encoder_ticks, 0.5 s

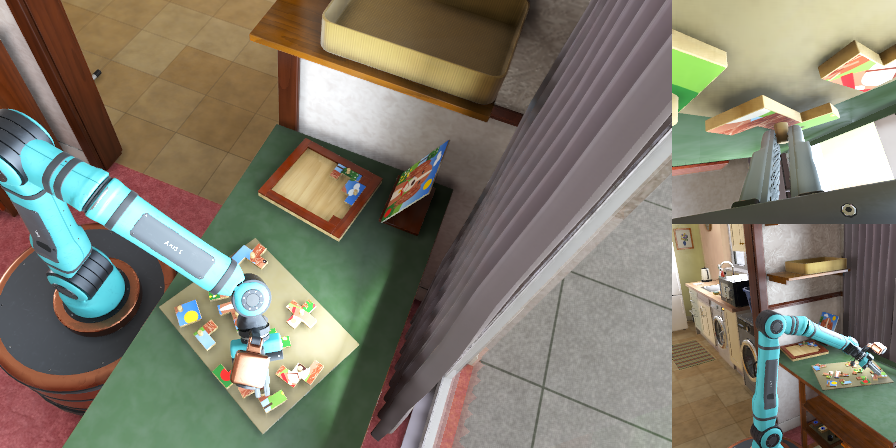R joints 14 3 118 -62 46 97, 671 -305 46, 25 -73 -64, 95 32 0, 10. Camera 783 -594 1239, 0 54 -84, 99 13 8
2212,2080,3387,1340,2576,3151,10

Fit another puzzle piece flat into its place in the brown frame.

2149,2001,3410,1395,2493,2988,0
